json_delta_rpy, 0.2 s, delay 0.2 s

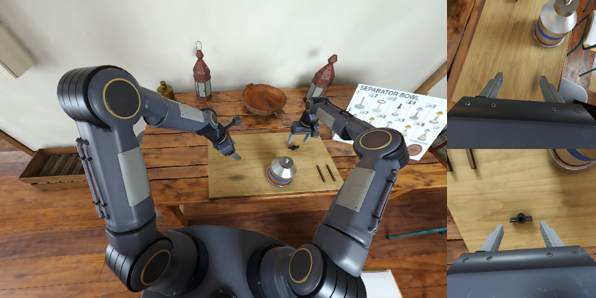R 636 -297 82, 0 0 -100, -19 98 0, 72. L 479 12 162, 19 -48 -86, -93 -37 0, 72. Base. Camera 47 8 754, 59 7 -81, 12 -99 0

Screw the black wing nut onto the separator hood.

{}
